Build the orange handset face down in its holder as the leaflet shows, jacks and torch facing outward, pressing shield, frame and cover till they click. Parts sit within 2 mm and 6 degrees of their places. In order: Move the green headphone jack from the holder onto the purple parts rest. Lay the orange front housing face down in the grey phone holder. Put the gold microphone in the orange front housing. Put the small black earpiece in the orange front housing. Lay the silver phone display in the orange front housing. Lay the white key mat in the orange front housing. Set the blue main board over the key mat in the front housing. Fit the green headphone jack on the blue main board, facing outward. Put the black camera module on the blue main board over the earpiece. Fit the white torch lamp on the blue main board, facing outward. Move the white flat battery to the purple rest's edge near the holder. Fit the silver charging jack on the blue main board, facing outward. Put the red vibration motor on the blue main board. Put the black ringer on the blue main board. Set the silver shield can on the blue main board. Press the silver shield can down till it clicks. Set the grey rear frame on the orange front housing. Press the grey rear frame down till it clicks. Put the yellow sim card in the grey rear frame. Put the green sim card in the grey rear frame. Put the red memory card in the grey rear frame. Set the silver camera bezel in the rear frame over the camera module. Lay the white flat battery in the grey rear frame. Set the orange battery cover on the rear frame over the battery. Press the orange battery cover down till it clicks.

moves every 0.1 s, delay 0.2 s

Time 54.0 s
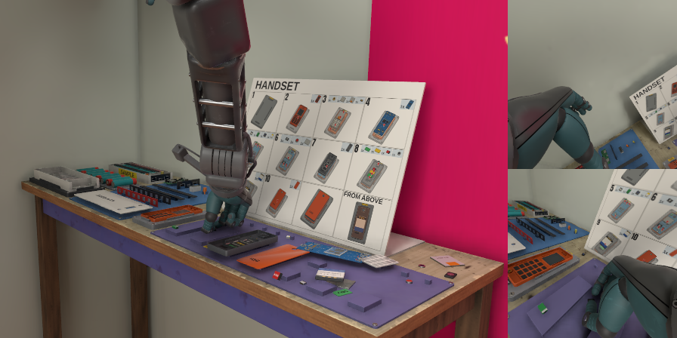C510 R479573495468593519542496591003t519533606i518560608m506543574r490540566e482466399 L453462549499600500428499430096t515512623i521394624m504394625r487393622e394409612

Rt498500501
Rt498505500i500495500
Rt499505500
Ri500495500
Ri501495500
Ri501495500
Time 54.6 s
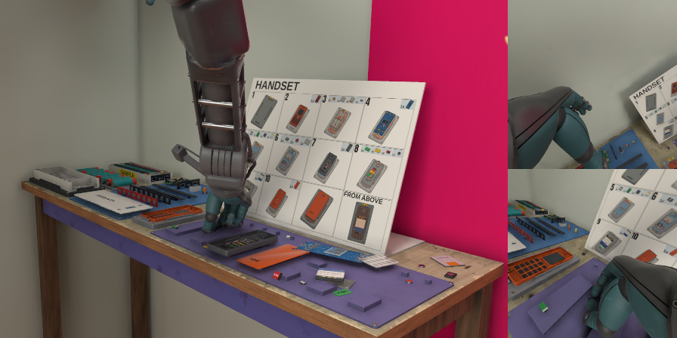C510 R479573494468593519542496591000t519537606i519556608m506543574r490540566e481466399 L453462548499600500428499430096t515512623i521394624m504394625r487393622e394409612

Rt499498499i500499499
Rt499501498i500498497m500500499r500500499
Rt500503497i501497496m500500497r500500497
Ri501497498
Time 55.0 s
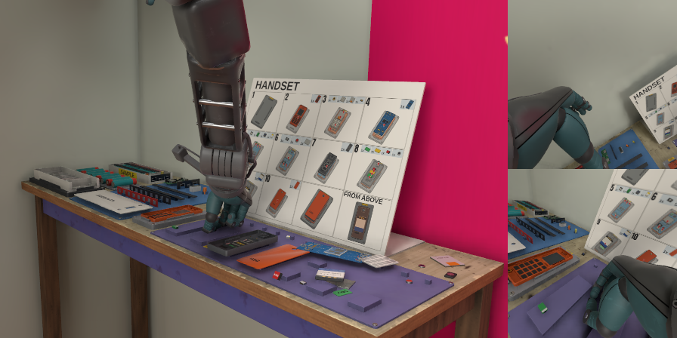C510 R479573495468593519542496591000t518536606i519554608m506543574r490540566e482466399 L453462549499600500428499430096t515512623i521394624m504394625r487393622e394409612

Rt500503499i500497499m500500497r500500497
Rt500502500i500498500m500500497r500500497
Rm500500497
Rr500501498
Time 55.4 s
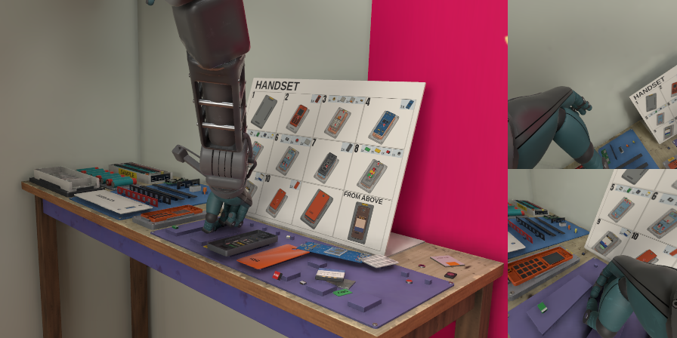C510 R479573495469593519542496591000t518536606i519554608m506543570r490540562e482466400 L453462549499600500428499430096t515512623i521394624m504394625r487393622e394409612

hold
hold
R500498500
R500495500
R500490500
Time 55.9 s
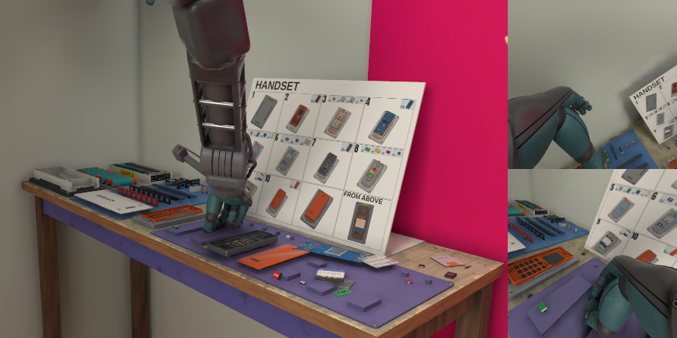C510 R479573494469593519542496591000t519536606i519554608m506543568r490541560e482466400 L453462549499600500428499430096t515512623i521394624m504394625r487393622e394409612

R500486500
R500489500
hold
hold
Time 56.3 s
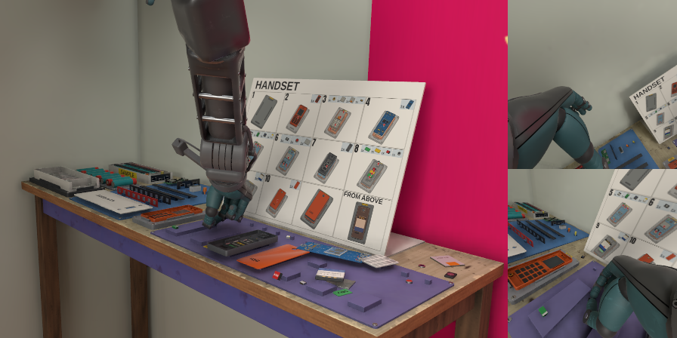C510 R479569494469593519542496591000t518536606i519554608m506543568r490541560e481464398 L453462549499600500428499430096t515512623i521394624m504394625r487393622e394409612

hold
R499496499503498496500
R498492497507495491500
R496492494509493487500
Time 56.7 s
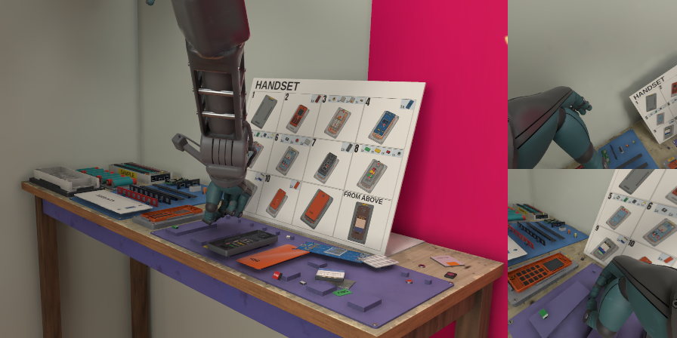C510 R479568494469593519542495591000t518536606i519554608m506543568r490541560e481463397 L453462549499600500428499430096t515512623i521394624m504394625r487393622e394409612

R497493493510493485500
R497494493510493484500
R497495494510492483500
R498497494509492483500t500503499i500497499
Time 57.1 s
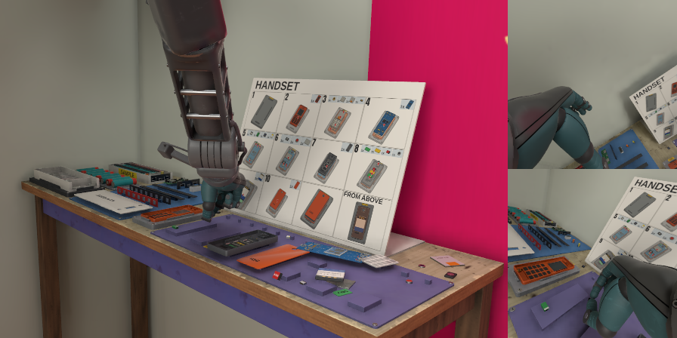C510 R479565493484594530530476592000t518536606i519554608m506543568r490541560e475463393 L453462549499600500428499430096t515512623i521394624m504394625r487393622e394409612

R497498494509492483500
R497498494508493483500
R497498494508493483500
R497499494507493482500
